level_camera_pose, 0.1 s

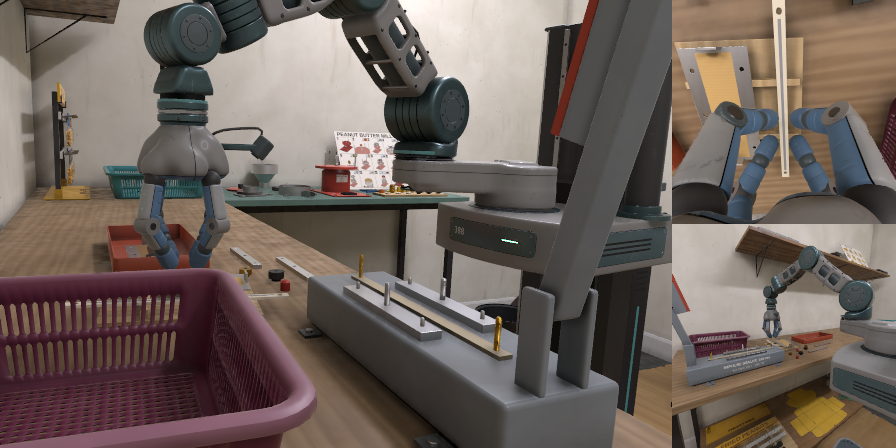R -185 148 686, 0 100 0, -52 0 -86, 25, tips 0 -22 158, 23 0 158, 0 22 157, -22 0 157. Camera 230, 1 15 99, 100 -3 0
R454537422500600500448500414025t500500500i500500500m500500500r500500500

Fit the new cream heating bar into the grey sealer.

R454540421500600500452500412025m500501501
